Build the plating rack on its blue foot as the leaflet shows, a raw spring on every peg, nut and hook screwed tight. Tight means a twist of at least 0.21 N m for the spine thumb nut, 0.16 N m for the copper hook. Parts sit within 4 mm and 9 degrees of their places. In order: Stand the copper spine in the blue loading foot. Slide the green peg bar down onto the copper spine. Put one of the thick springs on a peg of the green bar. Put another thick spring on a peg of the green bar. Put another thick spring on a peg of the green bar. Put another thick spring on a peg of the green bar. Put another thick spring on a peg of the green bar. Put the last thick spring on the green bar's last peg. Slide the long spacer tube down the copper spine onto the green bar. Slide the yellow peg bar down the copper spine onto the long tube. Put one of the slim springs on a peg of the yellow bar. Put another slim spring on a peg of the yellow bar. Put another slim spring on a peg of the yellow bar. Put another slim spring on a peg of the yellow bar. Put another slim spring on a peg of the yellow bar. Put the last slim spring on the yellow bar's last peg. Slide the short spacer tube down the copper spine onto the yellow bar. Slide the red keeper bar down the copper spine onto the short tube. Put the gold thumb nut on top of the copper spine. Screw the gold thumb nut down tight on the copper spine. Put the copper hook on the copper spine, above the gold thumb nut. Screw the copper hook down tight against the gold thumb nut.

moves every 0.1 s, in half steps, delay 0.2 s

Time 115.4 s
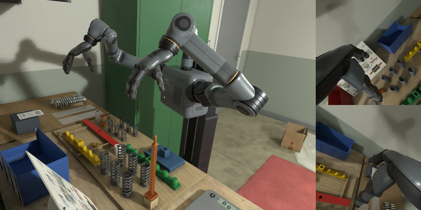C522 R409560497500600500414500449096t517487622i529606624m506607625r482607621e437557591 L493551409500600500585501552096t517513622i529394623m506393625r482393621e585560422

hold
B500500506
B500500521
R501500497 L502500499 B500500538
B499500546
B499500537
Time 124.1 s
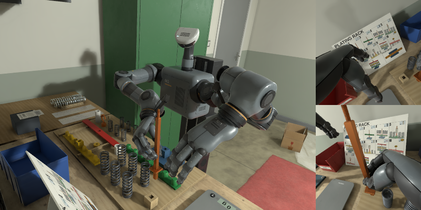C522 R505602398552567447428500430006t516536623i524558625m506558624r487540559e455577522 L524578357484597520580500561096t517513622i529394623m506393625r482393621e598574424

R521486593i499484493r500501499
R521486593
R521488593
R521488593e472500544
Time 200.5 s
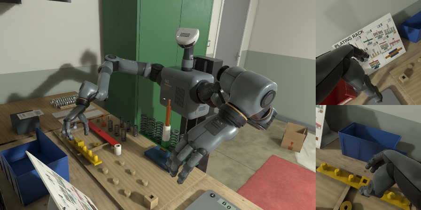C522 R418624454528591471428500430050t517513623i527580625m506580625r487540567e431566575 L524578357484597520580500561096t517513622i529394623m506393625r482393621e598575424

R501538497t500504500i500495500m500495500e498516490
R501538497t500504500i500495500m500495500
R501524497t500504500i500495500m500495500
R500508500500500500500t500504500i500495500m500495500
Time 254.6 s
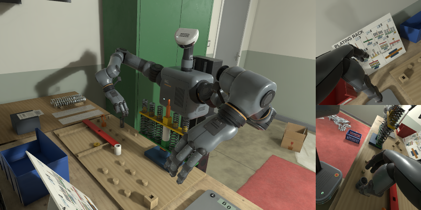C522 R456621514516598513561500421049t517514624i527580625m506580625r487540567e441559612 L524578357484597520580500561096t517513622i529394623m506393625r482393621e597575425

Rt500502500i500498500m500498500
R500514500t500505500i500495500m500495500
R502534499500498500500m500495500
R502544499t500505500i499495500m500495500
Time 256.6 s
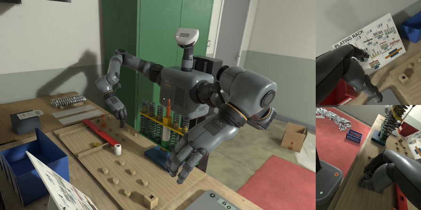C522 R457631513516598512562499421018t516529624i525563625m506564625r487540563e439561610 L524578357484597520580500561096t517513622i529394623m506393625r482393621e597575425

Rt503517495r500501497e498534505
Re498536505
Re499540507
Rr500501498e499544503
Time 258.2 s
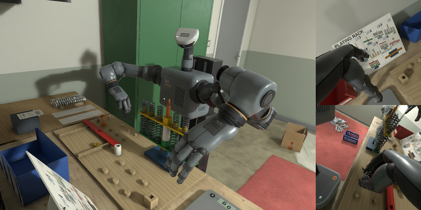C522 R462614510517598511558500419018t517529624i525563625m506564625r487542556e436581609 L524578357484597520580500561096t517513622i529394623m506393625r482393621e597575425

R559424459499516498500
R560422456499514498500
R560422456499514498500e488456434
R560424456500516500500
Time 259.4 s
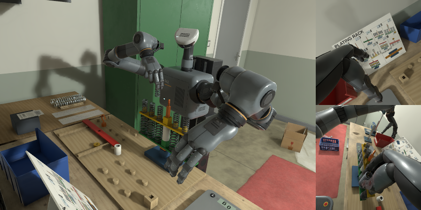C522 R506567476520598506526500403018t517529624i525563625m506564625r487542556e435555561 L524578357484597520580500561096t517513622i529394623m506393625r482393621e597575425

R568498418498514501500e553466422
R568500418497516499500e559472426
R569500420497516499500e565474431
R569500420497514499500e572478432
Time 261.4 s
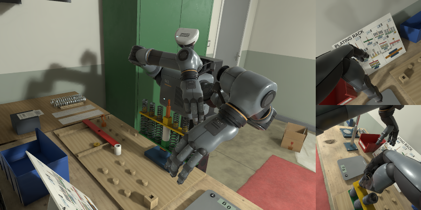C522 R540578418521598497487499401018t517529624i525563625m506564625r487542556e478543517 L524578357484597520580500561096t517513622i529394623m506393625r482393621e597575425

R500528500
R500518500
hold
hold
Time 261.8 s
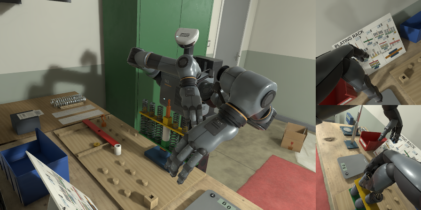C522 R540585418521598497487499401018t517529624i525563625m506564625r487542556e476545516 L524578357484597520580500561096t517513622i529394623m506393625r482393621e597575425

Rt503513497i499492498m500494498r500501500
Rt501504499i500497499m500498499r500501500
Rt500499500i500501500m500501500r500499500
Rt499499500i500501500r500499500
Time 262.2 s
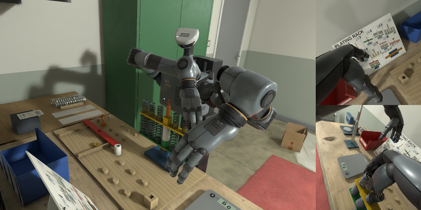C522 R540585418521598497487499401018t517529624i525563625m506564625r486542556e476546516 L524578357484597520580500561096t517513622i529394623m506393625r482393621e597575425

Rt500499500i500502500m500502500
R499494503t500498500i500502500m500503500
R498468501t500495500i501507500m500506500r500500502
R491446504t500490500i501511500m500510500r500499505
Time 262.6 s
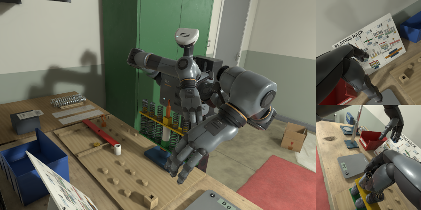C522 R540585418521598497487499401022t517527624i525565625m506565625r487542556e476546516 L524578357484597520580500561096t517513622i529394623m506393625r482393621e597575425

R460454512501498502500t500486500i501515500m500514500r500500506
R426474519502496504500r500499506e454490530
R406490523502494504500i501506499r500499505
R399496524500494504500t500498499r500499504
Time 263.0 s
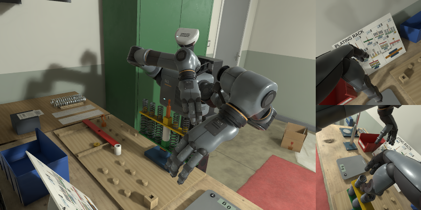C522 R539578418521598496488499401037t517520624i526573625m506573625r487541560e475543518 L524578357484597520580500561096t517513622i529394623m506393625r482393621e597575425

R401500523500494506500
R406500523500492506500
R406498523502492506500e452508541
R404498524502494506500
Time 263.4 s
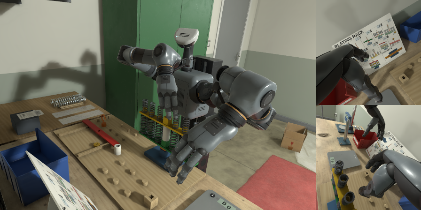C522 R515575423517599497492499400054t517511623i527582625m506582625r487540566e461544526 L524578357484597520580500561096t517513622i529394623m506393625r482393621e597575425

R402500525500494506500
R404504524500494506500
R407514525502494506500
R413530529502494506500e463522543
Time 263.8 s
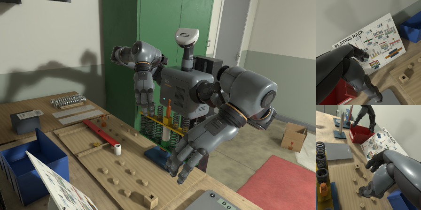C522 R494575428513599498498499400054t517511623i527582624m506582625r487540566e450547535 L524578357484597520580500561096t517513622i529394623m506393625r482393621e597575425

R427552534500492506500e462526546
R445570535500492506500e465534542
R462582533500494506500e469536541
R472590533500494506500e474536537
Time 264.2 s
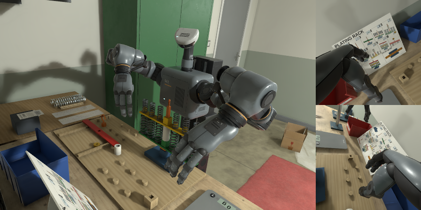C522 R475582435508600499503499400054t517511623i527582624m506582625r487540566e442552545 L524578357484597520580500561096t517513622i529394623m506393625r482393621e597575425

R481594532500494506500e478534535
R482594531500494504500
R482592531500494504500
R481592534502494506500
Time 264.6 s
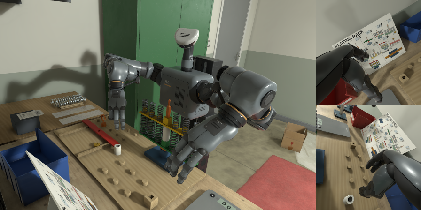C522 R467601442504600499508499400054t517511623i527582624m506582625r487540566e436560553 L524578357484597520580500561096t517513622i529394623m506393625r482393621e597575425

R483580528502494504500
R488564522499496503500
R495538513499498503500
hold
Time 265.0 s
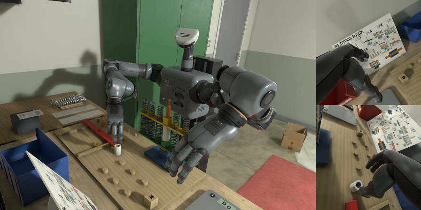C522 R463621448501600500513500401054t517511623i527582624m506582625r487540566e432569559 L524578357484597520580500561096t517513622i529394623m506393625r482393621e597575425

hold
hold
R499516498t500506500i500495500m500495500
R501534497502500499500e500510496
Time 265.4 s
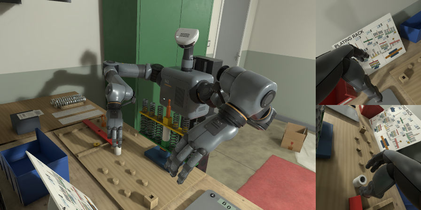C522 R462626450499600499514499401054t517511623i527582624m506582625r487540566e432571561 L524578357484597520580500561096t517513622i529394623m506393625r482393621e597575425

R502542499i500495500m500495500e500512496
R504536498t500504500i500495500m500495500
R502522499t500503500i500495500m500495500
R500508500t500503500i500495500m500495500
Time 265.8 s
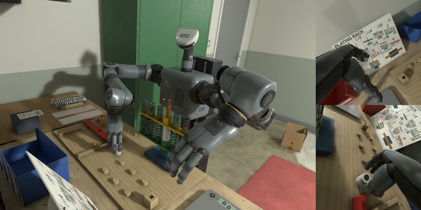C522 R463633450500600500514500401043t517517623i526577625m506577625r487540566e432573560 L524578357484597520579500561096t517513622i529394623m506393625r482393621e597575424

Rt500503500i500496500m500495500
Rt500503500i500496500m500495500
Rt500504500i500496500m500494500
Ri500496500m500494500
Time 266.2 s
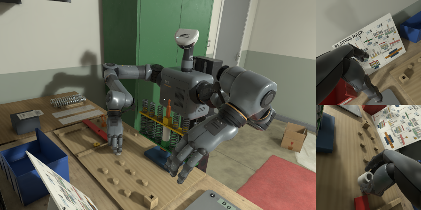C522 R463635450500600500514500401034t517520623i526571624m506570625r487540566e432575559 L524578357484597520580500561096t517513622i529394623m506393625r482393621e597575424

Rt500504500i500496500m500494500
Rt500504500i500496500m500494500
Rt500499500i500496500m500499499
Ri500495500m500500499
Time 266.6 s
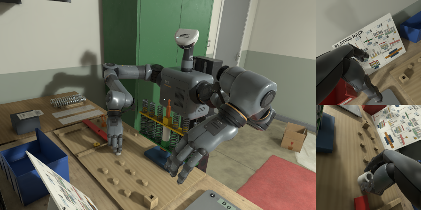C522 R463635449500600500514500401025t517523623i525566625m506564625r487540566e432575559 L524578357484597520580500561096t517513622i529394623m506393625r482393621e597575424

R500498500t500505499i500499499m500496498
R500488500t501516497i500496499m500492498r500500498
R501474502t502518496i500496498m500491497r500500497
R503452501t502518496i499493498m500491497
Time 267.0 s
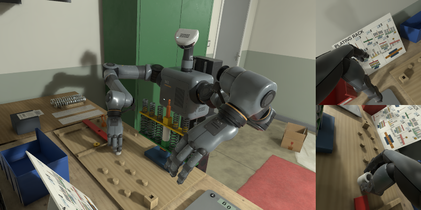C522 R463634449500600500514500401024t517523623i525563624m506562624r487540566e432575559 L524578357484597520580500561096t517513622i529394623m506393625r482393621e597575424

R504432500500502500500t502518495i499492497m500489495r500500497
R513416499500508500500m500489496r500500497
R518406497500512500500e507452495
R518400497500514500500m500490496r500500497e510444494
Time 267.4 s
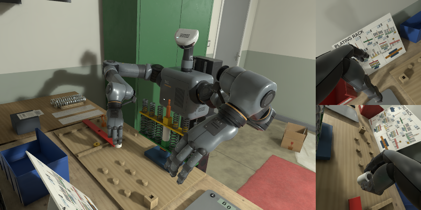C522 R463622450500600500512500401021t517525623i525564624m506562625r487540563e432571560 L524578357484597520580500561096t517513622i529394623m506393625r482393621e597575424

R519400499502514499500t501518495e512446493
R521402498502512499500r500501497e515452490
R520400496500512500500e517452489
R518400497500514500500r500501498e519452488
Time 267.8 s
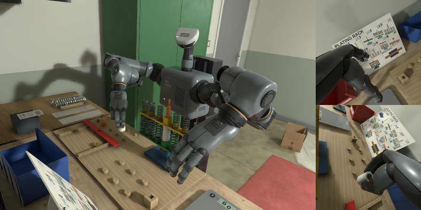C522 R468601449500600500502500400021t517525623i525564624m506562625r487540559e434560559 L524578357484597520580500561096t517513622i529394623m506393625r482393621e597575425

R519400499500514500500e523450486
R521402498500514500500
R525402498500514500500m500489495r500502499
R537408496500514500500
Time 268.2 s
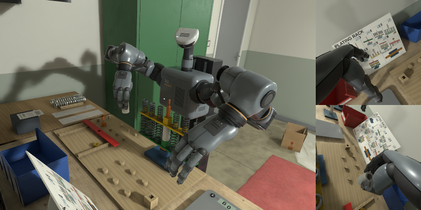C522 R472579449500600500491500400021t517525623i525564624m506562625r487541557e438549557 L524578357484597520580500561096t517513622i529394623m506393625r482393621e597575425

R553418493501516502500
R572438490501516502500
R588460488500516500500e550454464
R596478487500516500500
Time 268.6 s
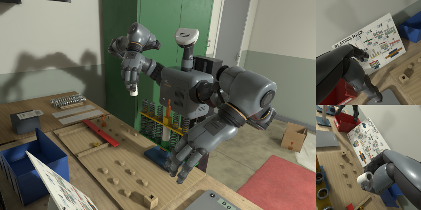C522 R481560448500600500479500402021t517525623i525564624m506562625r486543556e445539552 L524578357484597520580500561096t517513622i529394623m506393625r482393621e597575425

R599492488500514500500t501519495
R599500488500514500500t502522494i499491498m500488495
R592502488500512500500t502524493i499489497m500486494
R570512491500508500500t502525492m500486493
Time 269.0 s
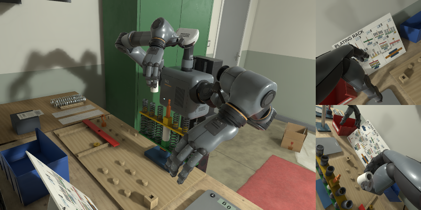C522 R502556445500600501468501405021t517525623i525564624m506562625r486543556e457530543 L524578357484597520580500561096t517513622i529394623m506393625r482393621e597575425

R542524496500506500500
R517518500
hold
hold
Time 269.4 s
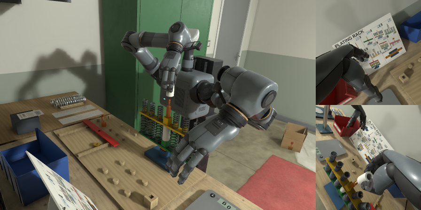C522 R516559444500600501462501407021t517526623i525563624m506562625r486543556e466528536 L524578357484597520580500561096t517513622i529394623m506393625r482393621e597575425

hold
R502500499
R499504498
R497510499499500503500
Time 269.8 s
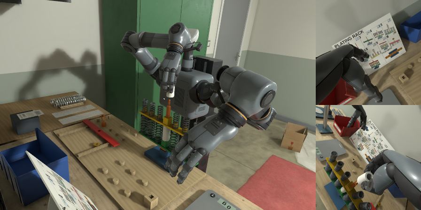C522 R516559444500600501462501407021t517526623i525563624m506562625r486543556e466528536 L524578357484597520580500561096t517513622i529394623m506393625r482393621e597575425

R498512501500500504500e503494503
R500510500500500504500
R502510499
R502510499
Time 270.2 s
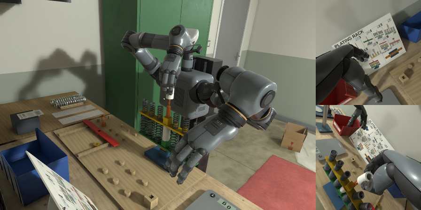C522 R515562443498600500462500407021t517526623i525563624m506562625r486543556e466527536 L524578357484597520580500561096t517513622i529394623m506393625r482393621e597575425

R500512500
R498512501
R498510501
R500510500
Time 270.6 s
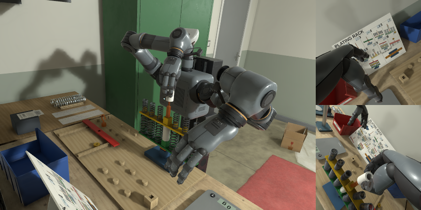C522 R516564443497600500462499407021t517526623i525563624m506562625r486543556e466528536 L524578357484597520580500561096t517513622i529394623m506393625r482393621e597575425

R500510500
R501512502
R501512502
R500510500
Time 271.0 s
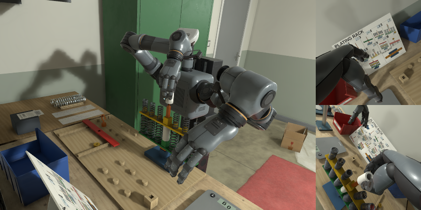C522 R516566443497600500462499407021t517526623i525563624m506562625r486543556e465528536 L524578357484597520580500561096t517513622i529394623m506393625r482393621e597575425

R500510500
R500510500
R500510500
R500512500
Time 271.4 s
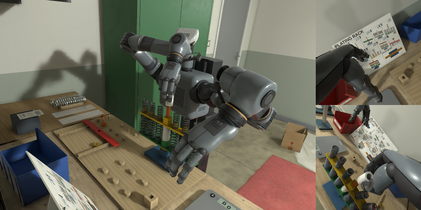C522 R516569443497600500462499407021t517526623i525563624m506562625r486543556e465529535 L524578357484597520580500561096t517513622i529394623m506393625r482393621e597575425

R500512500
R501510502
R501506502
hold
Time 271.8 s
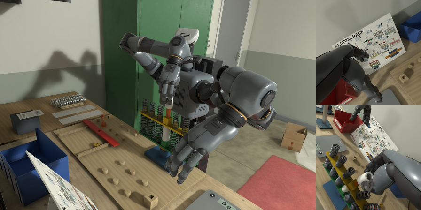C522 R516571443497600500462499407021t517526623i525563624m506562625r486543556e464530535 L524578357484597520580500561096t517513622i529394623m506393625r482393621e597575425

hold
R500518500
R498536501
R498538501
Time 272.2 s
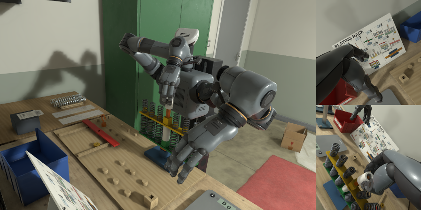C522 R516572443497600500462499407021t517526623i525563624m506562625r486543556e464530535 L524578357484597520580500561096t517513622i529394623m506393625r482393621e597575425

R500530500
R500524500e499502498
R501520502
R501510502
